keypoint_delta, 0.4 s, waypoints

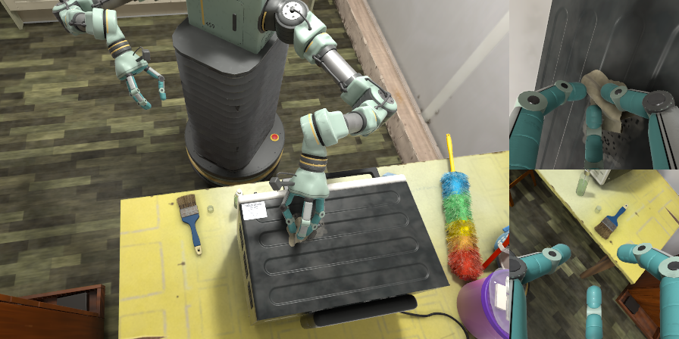R -262 804 637, 48 64 -60, -81 5 -59, 55, tips 0 -36 147, 31 18 147, -31 18 147. L 152 738 227, -10 66 -75, -81 38 44, 19, tips 0 17 146, 16 -9 146, -15 -9 146. Camera 1068, 5 89 46, 100 -6 0

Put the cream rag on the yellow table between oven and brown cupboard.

R500500500503499503496500498i500500500m500500500 L518500527496502503503499499t500501500i500500500m500501499
